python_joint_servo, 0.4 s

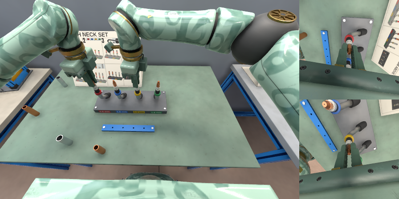R joints 108 0 -93 80 -116 108 144, 474 64 192, 0 0 -100, 99 -16 0, 10. L joints 83 48 -61 110 139 -141 -168, 473 243 194, 0 0 -100, 99 -17 0, 12. Torso joints 283. Base. Camera 162 2 508, 59 1 -81, 2 -100 0
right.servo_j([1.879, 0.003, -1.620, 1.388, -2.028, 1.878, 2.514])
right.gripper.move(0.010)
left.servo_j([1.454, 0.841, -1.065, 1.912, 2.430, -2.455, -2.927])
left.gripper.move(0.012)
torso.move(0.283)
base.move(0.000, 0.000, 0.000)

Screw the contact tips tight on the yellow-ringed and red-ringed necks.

right.servo_j([1.931, 0.004, -1.688, 1.394, -1.927, 1.793, 1.682])
right.gripper.move(0.025)
left.servo_j([1.602, 0.884, -1.261, 1.912, 2.365, -2.251, -2.197])
left.gripper.move(0.027)
